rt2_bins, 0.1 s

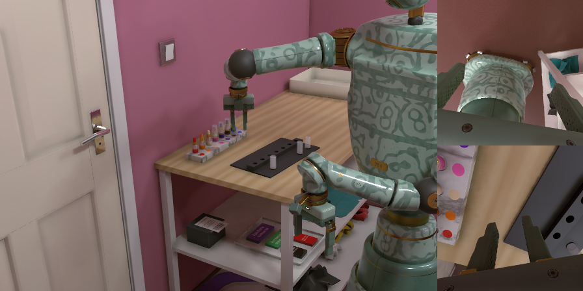R 186 -626 117, 0 0 -100, -83 56 0, 31. L 385 -4 17, 0 0 -100, 0 -100 0, 110. Base. Camera 1239 897 801, -49 -78 -38, -84 55 -4

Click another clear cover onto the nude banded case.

0 126 146 124 128 128 128 182 128 128 128 128 128 128 0 128 128 128
